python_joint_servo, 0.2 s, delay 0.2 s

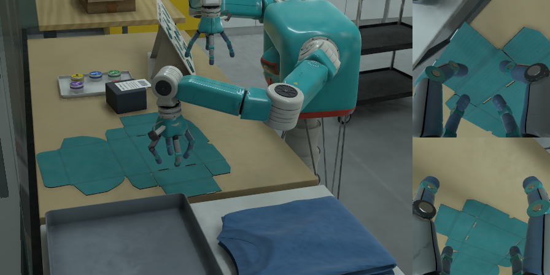R joints 100 11 -49 88 94 -114 8, 349 63 1029, 0 0 -100, 0 100 0, 126, tips 0 -73 123, 72 0 123, 0 72 123, -72 0 123. L joints 54 75 -37 82 -94 103 31, 476 491 888, -7 -2 -100, 97 24 -7, 57, tips 0 39 123, 32 0 122, 0 -32 122, -32 0 122. Torso joints 353. Base. Camera 511 1844 1629, -8 -89 -45, -100 8 2
right.servo_j([1.752, 0.197, -0.852, 1.533, 1.639, -1.981, 0.146])
right.gripper.move(0.126)
right.move_thumb(0.000, -0.073, 0.123)
right.move_index(0.072, 0.000, 0.123)
right.move_middle(0.000, 0.072, 0.123)
right.move_ring(-0.072, 0.000, 0.123)
left.servo_j([0.943, 1.308, -0.650, 1.436, -1.635, 1.799, 0.543])
left.gripper.move(0.057)
left.move_thumb(0.000, 0.039, 0.123)
left.move_index(0.032, 0.000, 0.122)
left.move_middle(0.000, -0.032, 0.122)
left.move_ring(-0.032, 0.000, 0.122)
torso.move(0.353)
base.move(0.000, 0.000, 0.000)

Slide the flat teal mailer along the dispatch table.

right.servo_j([1.751, 0.197, -0.852, 1.532, 1.639, -1.981, 0.145])
left.servo_j([0.948, 1.297, -0.653, 1.415, -1.646, 1.790, 0.592])
left.gripper.move(0.058)
left.move_thumb(0.000, 0.036, 0.123)
left.move_index(0.036, 0.000, 0.123)
left.move_middle(0.000, -0.036, 0.123)
left.move_ring(-0.036, 0.000, 0.123)
